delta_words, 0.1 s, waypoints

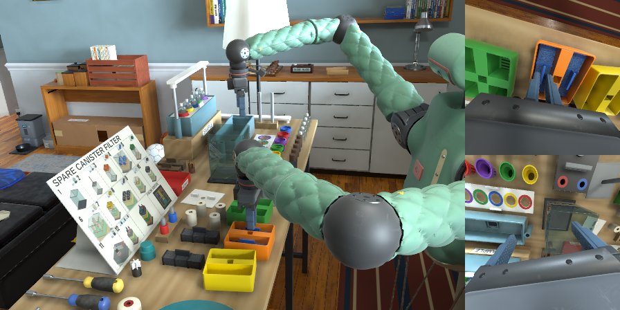R 6 470 1546, 0 100 0, 7 0 -100, 110. L 19 654 1042, -1 100 0, -26 0 -97, 13. Base. Camera 717, -2 39 92, 100 5 0

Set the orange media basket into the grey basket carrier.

R right 0 tipaway 0 L right 8 up 30 near 9 cw 1
